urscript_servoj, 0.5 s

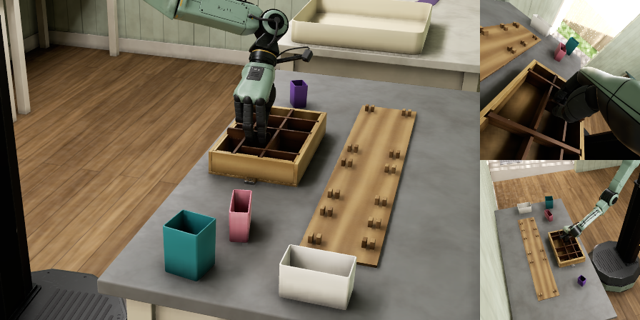R joints -19 29 45 -36 -94 122, 603 35 57, 1 -7 -100, -16 -98 7, 1, tips 20 45 149, 32 64 150, 8 66 150, -14 51 67. Torso joints 835. Base. Camera 879 -1556 748, -18 89 -42, 98 21 2
servoj([-0.3250, 0.5118, 0.7783, -0.6289, -1.6400, 2.1359])
rq_move(254)
set_thumb([0.020, 0.045, 0.149])
set_index([0.032, 0.064, 0.150])
set_middle([0.008, 0.066, 0.150])
set_ring([-0.014, 0.051, 0.067])
set_torso([0.835])
set_base([0.000, 0.000, 0.0000])

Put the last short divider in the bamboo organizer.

servoj([-0.3219, 0.5608, 0.6371, -0.6226, -1.5684, 2.1814])
rq_move(255)
set_thumb([0.023, 0.064, 0.143])
set_index([0.029, 0.053, 0.146])
set_middle([0.007, 0.059, 0.146])
set_base([0.000, 0.000, 0.0001])
